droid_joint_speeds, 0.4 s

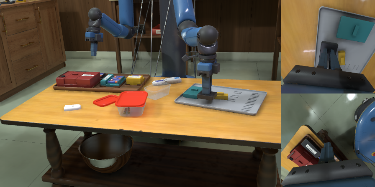R joints -12 -5 129 0 -112 -78, 409 -146 105, 21 4 -98, -98 0 -21, 0. L joints 52 31 71 0 -102 54, 411 640 59, 0 0 -100, -96 -27 0, 11. Torso joints 327. Base. Camera 1379 1317 505, -62 -70 -36, -73 68 -6

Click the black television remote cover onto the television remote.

[0.00, 0.00, 0.00, 0.00, 0.00, 0.00, 1.00, -0.32, -0.43, 0.93, 0.00, -0.42, 0.40, 1.00, 0.000, 0.000, 0.000, 0.000]
